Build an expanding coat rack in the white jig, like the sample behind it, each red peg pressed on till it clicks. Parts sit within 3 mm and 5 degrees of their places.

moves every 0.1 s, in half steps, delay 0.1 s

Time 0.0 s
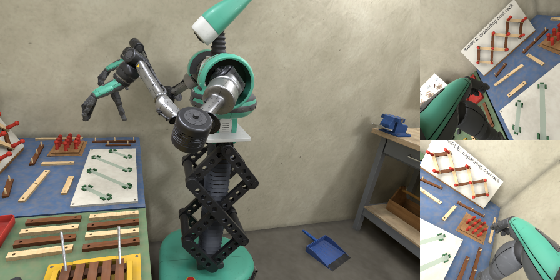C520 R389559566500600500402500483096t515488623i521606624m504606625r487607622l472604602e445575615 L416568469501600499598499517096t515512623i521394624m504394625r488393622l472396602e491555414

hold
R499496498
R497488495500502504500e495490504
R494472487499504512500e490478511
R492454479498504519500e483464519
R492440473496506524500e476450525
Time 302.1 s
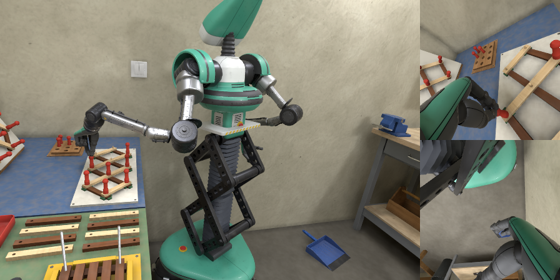C520 R578645597579528446482595524096t515488623i521606624m504606625r487607622l472604602e607575573 L385616503500600497570498429000t515459624i524451625m506450625r490459561l479460556e480580471

L443492567500508500500t500514501i501484500m500485501r500500502
L431500577500508500500i500489499r500500502l500500502
L427504579502508499500
L428504581503510501500r500500502l500500501
L430502580503510501500r500501501
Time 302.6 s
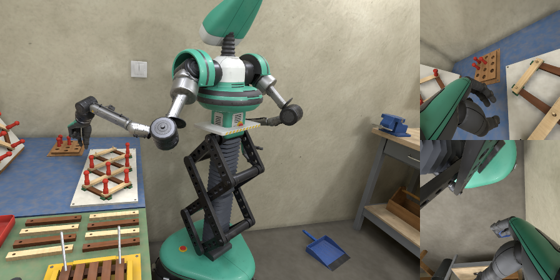C520 R578645597579528446482595524096t515488623i521606624m504606625r487607622l472604602e607575573 L370615521501600498565497424025t515473625i524433625m506433625r490459565l478461559e458579474

L431502582501510502500r500501501
L429502583501510502500
L428504581503510501500
L428504581503508501500
L428502581503508501500
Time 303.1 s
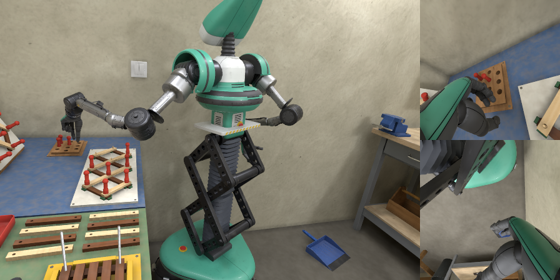C520 R579645597579528446482595524096t515488623i521606624m504606625r487607622l472604602e607575573 L352616542502600498558498418026t515474625i524433625m506433625r490460566l479461559e435574486

L428502581503510501500
L431502579504510503500
L438504574502508504500
L451506561501506502500
L468508544501504502500
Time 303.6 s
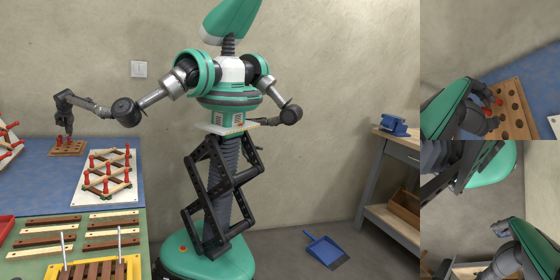C520 R578645597579528446482595524096t515488623i521606624m504606625r487607622l472604602e607575573 L334617561502600499552499414026t515474625i524433625m506433625r490460566l479461559e420570509

L485508525
L495506509501502502500
L498504501
hold
hold
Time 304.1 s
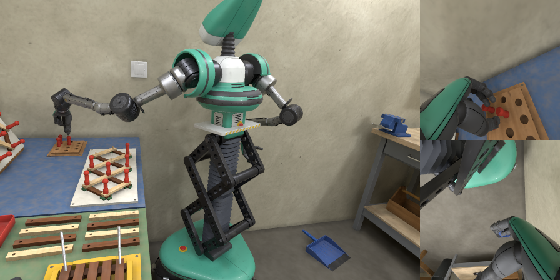C520 R579645597579528446482595524096t515488623i521606624m504606625r487607622l472604602e607575573 L331619565501600500550499413026t515474625i524433625m506433625r490460566l479461559e418569514

hold
L503516501
L503532501501498502500
L503536501
L500528500
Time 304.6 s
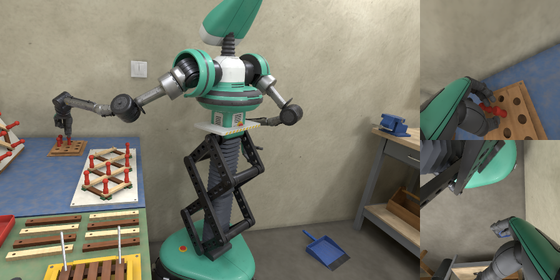C520 R579645597579528446482595524096t515488623i521606624m504606625r487607622l472604602e607575573 L331624565500600500551500414026t515474625i524433625m506433625r490460566l479461559e419571514

L500516500
L500506500
hold
Lt500496500i500502500m500503500
Lt500493500i500504500m500505500
Li500504500m500505500
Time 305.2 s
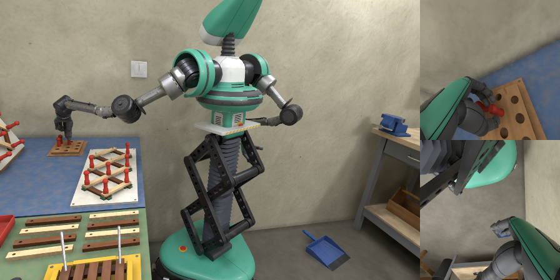C520 R579645597579528446482595524096t515488623i521606624m504606625r487607622l472604602e607575573 L331626565500600500551500414023t515472625i524433625m506434625r490460566l479461559e419571515

Lt500494500i500504500m500505500
Lt500494500i500505500m500505500
Lt500499499m500501499
Lt500500499m500500499
Lt500491497i499502499m500504498
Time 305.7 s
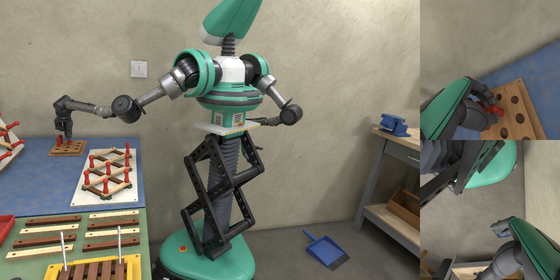C520 R579645597579528446482595524096t515488623i521606624m504606625r487607622l472604602e607575573 L331626565500600500551500414014t515468625i524439626m506438626r490460566l479461559e419571515

Lt501485496i499503499m500507498r500500497l500500498
Ll501500497
L500498500i499505498r500500497
L500494500m499508497r500500497l501499497
L500486500r500500497
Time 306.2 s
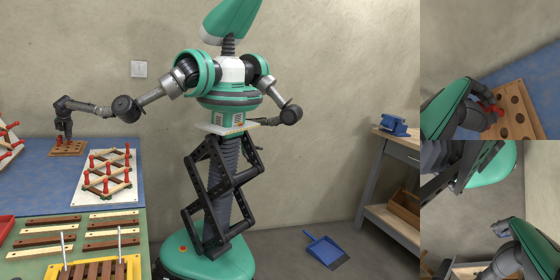C520 R579645597579528446482595524096t515488623i521606624m504606625r487607622l472604602e607575573 L331626565500600500551500414012t515465624i524438625m507438626r490460563l479461557e419571515

L500470500l500500498
L500456500m500507497r500500497l500500498
L500448500
L500448500r500499497l500499498
L500464500
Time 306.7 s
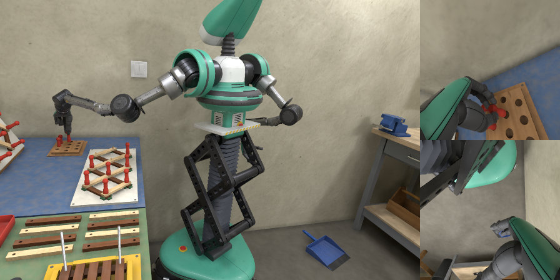C520 R579645597579528446482595524096t515488623i521606624m504606625r487607622l472604602e607575573 L331617565500600500551500414012t515466625i524439625m506439626r491460559l479460553e418569512

hold
Lr499499499l500499499
L500500500
L504498498
L517490490r500499499l500499499
L535482476
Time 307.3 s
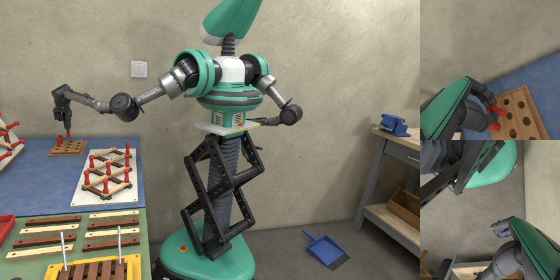C520 R578645597579528446482595524096t515488623i521606624m504606625r487607622l472604602e607575573 L332613565500600500551500414012t515466625i524439625m506439626r490458557l478459552e419569510

L561486460501500502500
L581494448t501487496i499506498m500508497r500499500
L596500441t501485495i499507498
L600500441t501483495m499509496
L600502441
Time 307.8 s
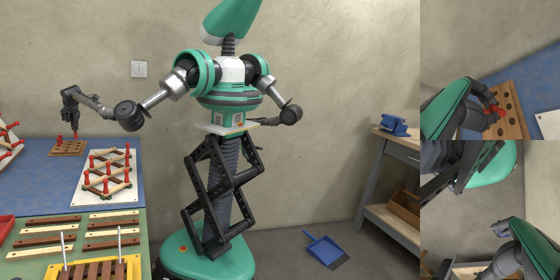C520 R579645597579528446482595524096t515488623i521606624m504606625r487607622l472604602e607575573 L350611553499600500551501414012t515466625i524439625m507439626r490457556l478458551e434573486

L600502441501502497500
L600502439
L600502437
L600502437500500500500
L600502437
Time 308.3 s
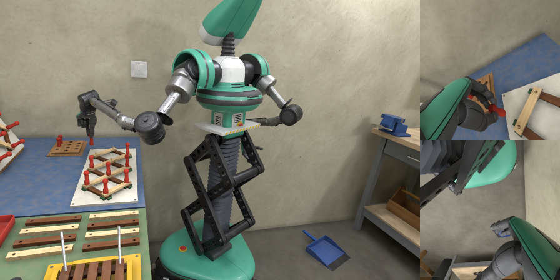C520 R579645597579528446482595524096t515488623i521606624m504606625r487607622l472604602e607575573 L376611538498600501550502413011t515465625i524439625m506439626r490457556l478458551e460578472

L598502440
L590506446
L569514458
L543520470
L522518485
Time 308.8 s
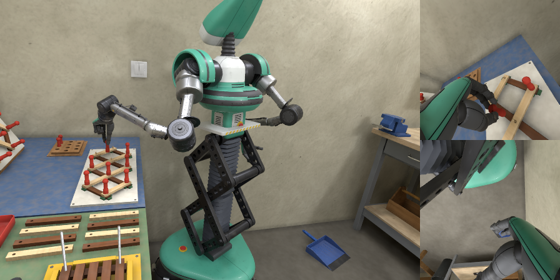C520 R579645597579528446482595524096t515488623i521606624m504606625r487607622l472604602e607575573 L397613525498600501550502413011t515465625i524439625m506439626r490457556l478458551e485579470

L506512495
L500506500
hold
hold
hold
L502502499497500499500
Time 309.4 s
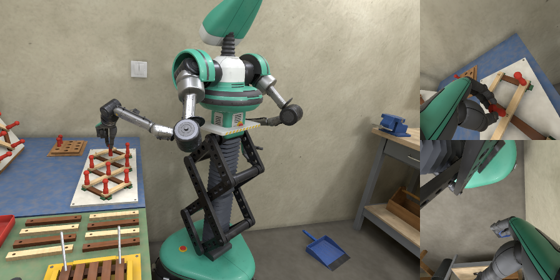C520 R579645597579528446482595524096t515488623i521606624m504606625r487607622l472604602e607575573 L399615523498600501550502413011t515465625i524439625m506439626r490457556l478458551e486579470

L503506501
L501508502t501484494i498508497
L500510500
L500512500
L500514500t500489496i499505498m501507497
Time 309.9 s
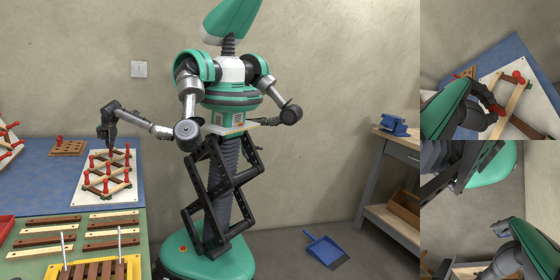C520 R579645597579528446482595524096t515488623i521606624m504606625r487607622l472604602e607575573 L399617523499600500550501413011t515465625i523439625m506439625r490457556l478458551e486579470

L500514500
L500512500i499505499m500506498
L500510500t500486496i499506499m499507498
Lt501484495m499507497
Lt501483495i499507498m500508497
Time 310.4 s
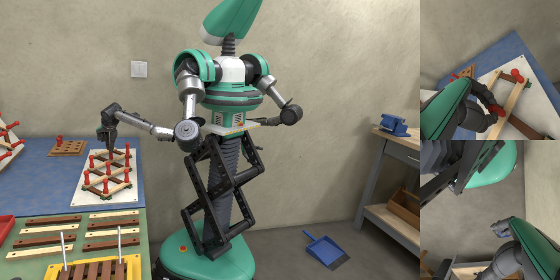C520 R579645597579528446482595524096t515488623i521606624m504606625r487607622l472604602e607575573 L399619524499600500550501413011t515466624i523439625m506439626r490457556l478458551e486579470

hold
L500500500m500509497
hold
hold
hold
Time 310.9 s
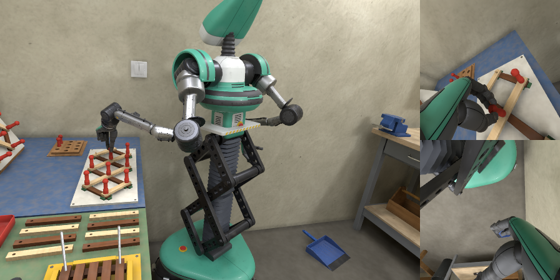C520 R579645597579528446482595524096t515488623i521606624m504606625r487607622l472604602e607575573 L399619524499600500550501413012t515466625i524439625m506439626r490457556l478458551e486579470

L500500500
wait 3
Lt501485495
Lt501493498i499503499m500504498
Lt500501500i500499500m500500501
Lm500499500
Lt500501500i500498500m500498500
Lt500502500i500498500m500498499
Lt500503500i500497500m500497500
Lt500504500i500497500m500496500
Li500499500m500498500r500501502l500501501
Li500501500r500502504l501503503
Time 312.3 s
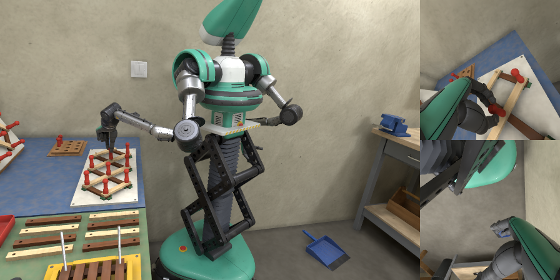C520 R579645597579528446482595524096t515488623i521606624m504606625r487607622l472604602e607575573 L399619524499600500550501413022t514471625i524434625m506434626r490457556l478458551e486579470

Li500501500m500501499r500501503l500501504
L500488500r500501506l500501503
L500470500t501498500m500502500r500501505l501501506
L498468501t500493500i500505500m500505500r500501506l501501505
L501482502
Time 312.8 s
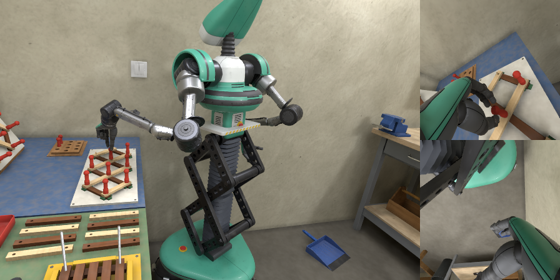C520 R579645597579528446482595524096t515488623i521606624m504606625r487607622l472604602e607575573 L399615524499600500550501413019t515470625i524436625m506436626r490460564l479461558e485578470

Lt500494500i500505500m500506500
Lt500494500i500505500m500505500
Lt500494500i500505500m500505500
Lt500494500i500505500m500506500
Lt500495500i500506500m500505500
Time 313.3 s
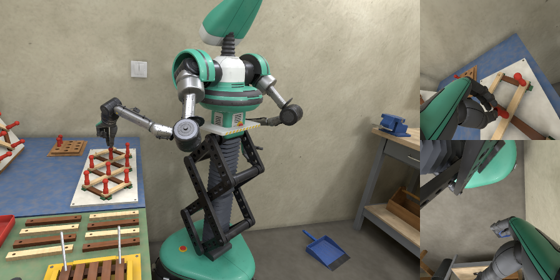C520 R579645597579528446482595524096t515488623i521606624m504606625r487607622l472604602e607575573 L399614524499600500550501413001t515460625i524444626m506444626r490460566l479461559e485578470

Li500505500m500505500
L498502501t501494498i499503499m500502499r500500499
L498508501t501488495i498505497m500505497r500500497l500500498
L500512500t501484494i498506497m499506496
L500514500t501492497i499504499m500504498r500500497l501499497
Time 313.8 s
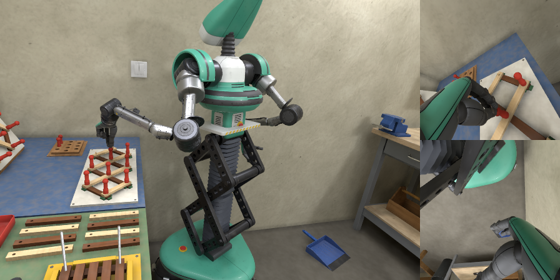C520 R579645597579528446482595524096t515488623i521606624m504606625r487607622l472604602e607575573 L399615524499600500550501413000t515456624i523448625m506448625r490460564l479461558e485579470

L502516499t501493498i500503499m500503499r500500497
L502520499r500500497l501499498
L501524497r500499498l500500498
L499526498
L499522498
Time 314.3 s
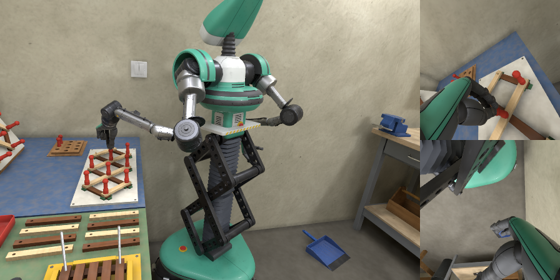C520 R579645597579528446482595524096t515488623i521606624m504606625r487607622l472604602e607575573 L399617524498600500550501413000t515456624i524448625m507449624r490459560l479460555e486579470

hold
Ll500500501
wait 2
L500514500
L500504500
L492492502501498497500t501495499i499501500m499500500r500500501
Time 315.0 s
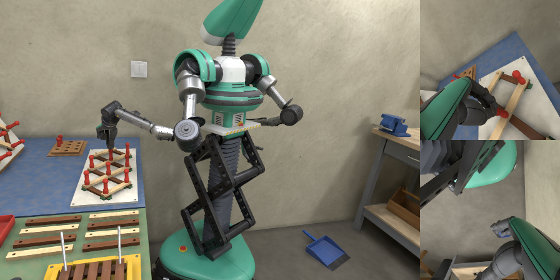C520 R579645597579528446482595524096t515488623i521606624m504606625r487607622l472604602e607575573 L399617524498600500550501413000t515456624i524448625m507449624r490459561l479460555e486579470

L477482509501496497500t500505500i500494501m500493501r500500502l500500502
L454480520502492499500t500514500i500487500m500487500r500501505
L429490532502486499500t500518500i501486500m500486500
L411498540500482500500t500514500i500490500l500500502
L403502544499480498500i500495500
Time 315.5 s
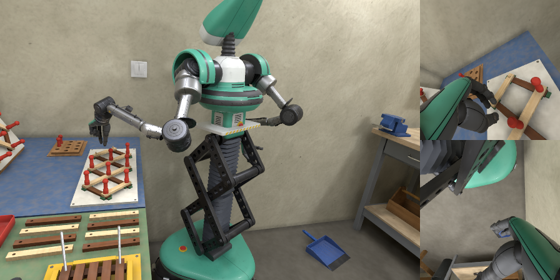C520 R579645597579528446482595524096t515488623i521606624m504606625r487607622l472604602e607575573 L386614530500600501558501418022t515471625i524434625m506434625r490460565l478460558e471580472

L403504544500480500500
L401504543500480500500
L403504542501480502500l501501501
L402502545501480502500
L402504545501480502500
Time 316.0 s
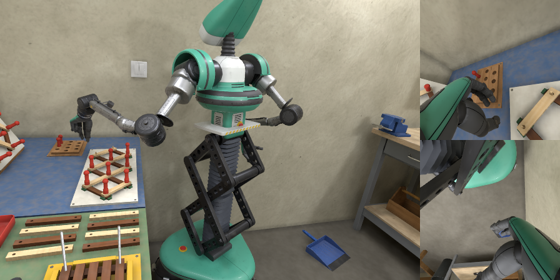C520 R579645597579528446482595524096t515488623i521606624m504606625r487607622l472604602e607575573 L361616541501600501571500430026t515474624i524433625m506433625r490460566l479461560e447579480

L402504545500480500500
L403504544500480500500
L402504545501480502500
L405504543501482502500
L410504543501482502500
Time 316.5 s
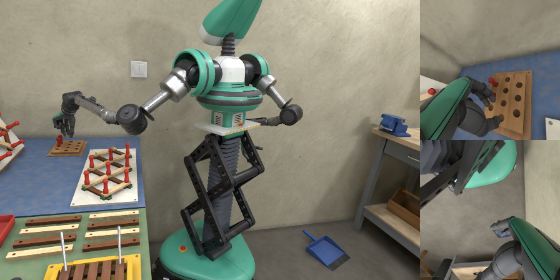C520 R579645597579528446482595524096t515488623i521606624m504606625r487607622l472604602e607575573 L335617552502600501582499443026t515474624i524433625m506433625r490460566l479461560e427575498

L425506538501484502500
L445508529501488502500
L468508517
L486508509499498503500
L497506504
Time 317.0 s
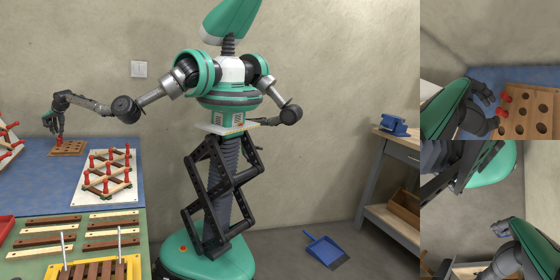C520 R578645597579528446482595524096t515488623i521606624m504606625r487607622l472604602e607575573 L322618558502600501587499450026t515474624i524433625m506433625r490460566l479461560e420571512

hold
hold
L501502502
L502516499498500501500
L504532498499500503500
L504536498499500503500
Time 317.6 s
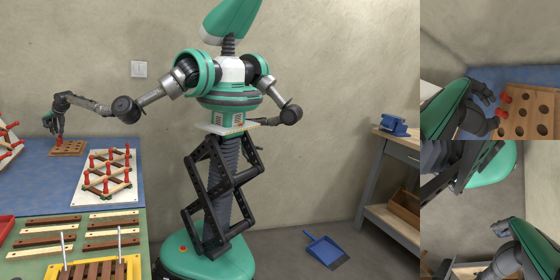C520 R579645597579528446482595524096t515488623i521606624m504606625r487607622l472604602e607575573 L323621558501600500587499450026t515474624i524433625m506433625r490460566l479461560e420572512

L502530499
L500516500
hold
hold
Lt500497500i500503500m500502500
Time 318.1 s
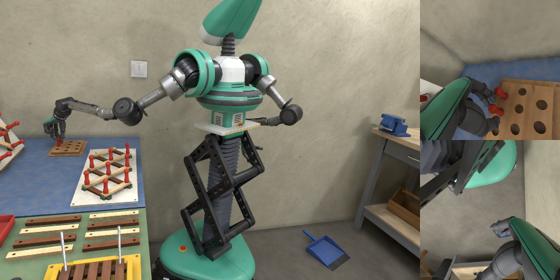C520 R579645597579528446482595524096t515488623i521606624m504606625r487607622l472604602e607575573 L323626558500600500587500450026t515474624i524433625m506433625r490460566l479461560e421574513

L500500500t500495500i500505500m500504500
Lt500495500m500504500
Lt500495500i500505500m500504500
Lt500495500i500505500m500504500
Li500505500m500504500
Lt500499500i500501500m501500500
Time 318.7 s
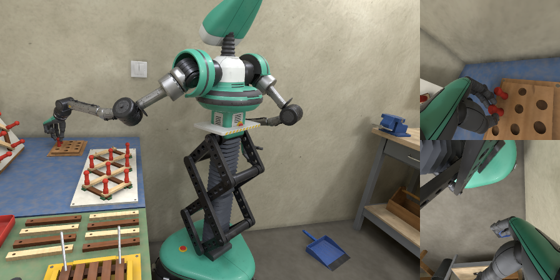C520 R579645597579528446482595524096t515488623i521606624m504606625r487607622l472604602e607575573 L323626557500600500587500450014t515468625i524439626m506438625r490460566l479461560e421574513

Lt500493498i499503499m500502499l500500499
Lt501487496i498505498m500504498r500500497l500500498
Lt501483494i498508497m499507497l501500497
L500498500
L500494500i499509497m500508497r500500497l501499497
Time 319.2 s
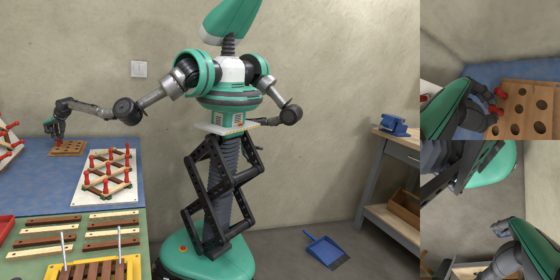C520 R579645597579528446482595524096t515488623i521606624m504606625r487607622l472604602e607575573 L323626557500600500587500450012t515466624i524440626m506438625r490460563l479461557e421574513

L500486500t502485495
L500470500r500500497l500500498
L500458500r500500497l500500498
L500446500
L500448500r499499497l500500498
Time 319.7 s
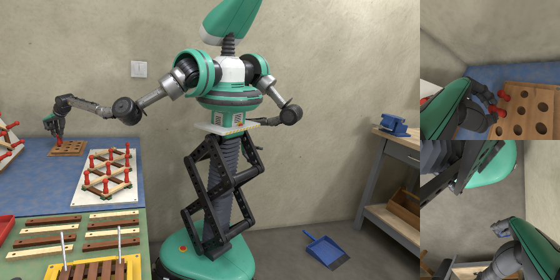C520 R579645597579528446482595524096t515488623i521606624m504606625r487607622l472604602e607575573 L323620558500600500587500450011t515466624i524440625m507439625r491460559l479460554e420572511

L500464500
Ll500499498
hold
L500500500t502485495r500499499
L504498500
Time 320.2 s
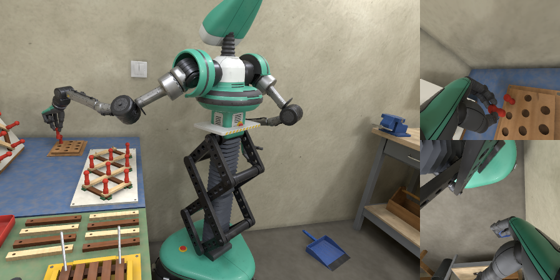C520 R578645597579528446482595524096t515488623i521606624m504606625r487607622l472604602e607575573 L323614557500600500587500450011t515466624i524440625m507439625r490459557l479459551e420571510

L520490499m499509496r500498499l500499499
L542482500
L571486500
L598494500
L611500500
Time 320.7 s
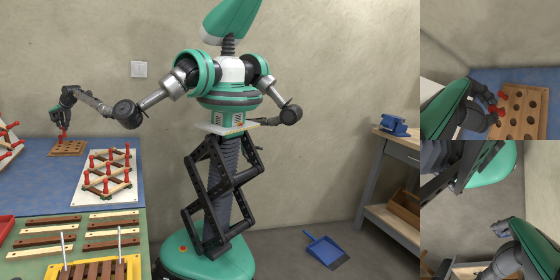C520 R578645597579528446482595524096t515488623i521606624m504606625r487607622l472604602e607575573 L336611558499600500587501451011t515466624i524440625m506439625r490457556l478458551e427575499

L615500500
L615500500
L616502502498502496500
L616502502
L616502502
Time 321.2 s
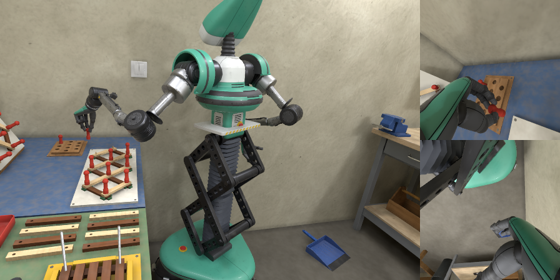C520 R579645597579528446482595524096t515488623i521606624m504606625r487607622l472604602e607575573 L366611558499600500586500450011t515466624i524440625m506439625r490457556l478458551e443579484

L613502499
L605504501
L580512501
L552520502
L524518500
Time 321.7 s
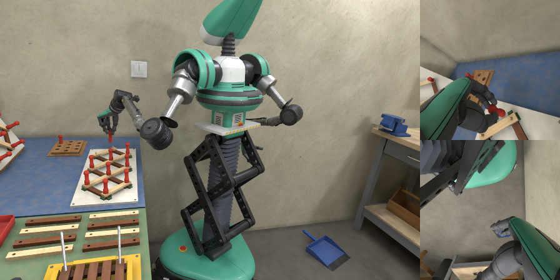C520 R579645597579528446482595524096t515488623i521606624m504606625r487607622l472604602e607575573 L389613558500600500586500450011t515466624i524440625m506439625r490457556l478458551e459583478

L509512500
hold
L500502500
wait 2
L499502498
L497506499500498500500
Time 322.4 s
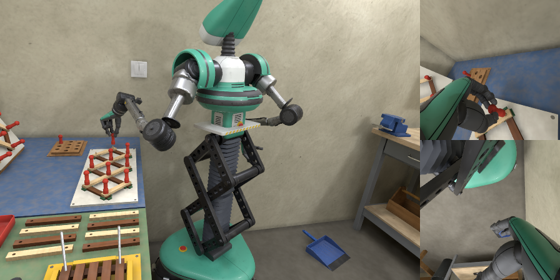C520 R579645597579528446482595524096t515488623i521606624m504606625r487607622l472604602e607575573 L390615558500600499586500450011t515466624i524440625m506439625r490457556l478458551e460583478

L499508498
L500508500
L500510500
L500510500
L500510500
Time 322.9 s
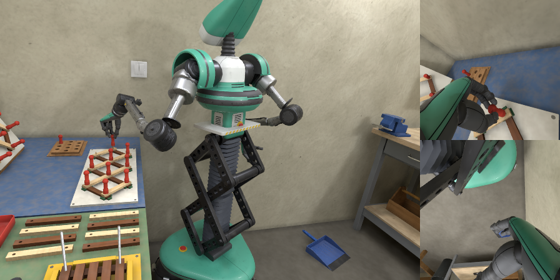C520 R579645597579528446482595524096t515488623i521606624m504606625r487607622l472604602e607575573 L390617557500600499587499450011t515466624i524440625m506439625r490457556l478458551e460583478

L500510500
L500510500
L500510500
L500510500
hold
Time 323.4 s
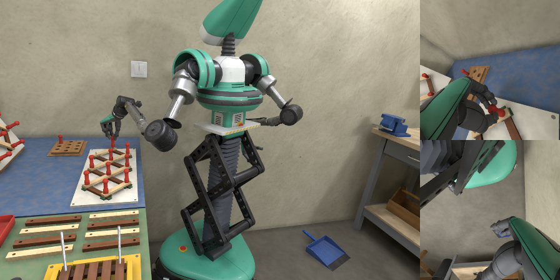C520 R579645597579528446482595524096t515488623i521606624m504606625r487607622l472604602e607575573 L390619558500600500587500450011t516466624i524440625m506439625r490457556l478458551e461584478

hold
hold
L500500500500500500500
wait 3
L500500500
hold
hold
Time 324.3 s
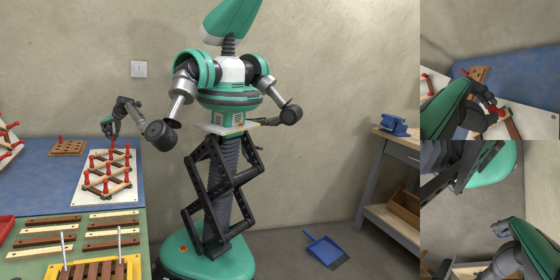C520 R579645597579528446482595524096t515488623i521606624m504606625r487607622l472604602e607575573 L390619557500600500587500451011t516466624i524440625m506439625r490457556l478458551e461584478

hold
Lt502489497i498507498m500505498
Lt500497499i500502499m500502499
Lt500501500i500499500m500499500
Lt500501500i500499500m500499500
Lt500501500i500498500m500498500
Lt500502500i500497500m500497500
Lt500502500i500497500m500497500
Lm500499500
L500494500t500502500r500500503l500501503
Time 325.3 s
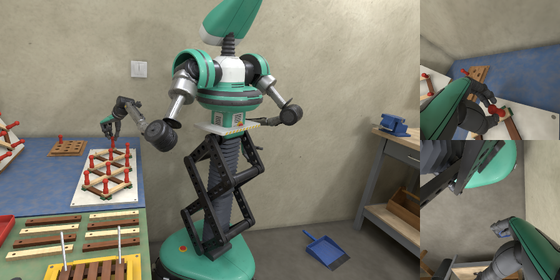C520 R579645597579528446482595524096t515488623i521606624m504606625r487607622l472604602e607575573 L390619557500600500587500451019t515470625i524436626m506435625r490457556l478458551e461584478

L500478500r500501504
L498464501r500502507l501502506
L498472501l500501503
Li499500500r500500504
Lr500500502l500500502
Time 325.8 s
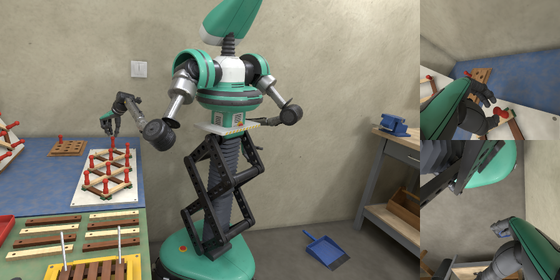C520 R579645597579528446482595524096t515488623i521606624m504606625r487607622l472604602e607575573 L390614558500600500587500451021t515471624i524435626m506436625r490459563l478460556e459583478

Lt500496500i500504500m500502501r500501503l501501504
Lt500495500i500506500m500504501
Lt500495500i500506500m500505500
Lt500495500i500506500m500506500
Lt500495500i500506500m500506500
Lt500495500i500506500m500505500
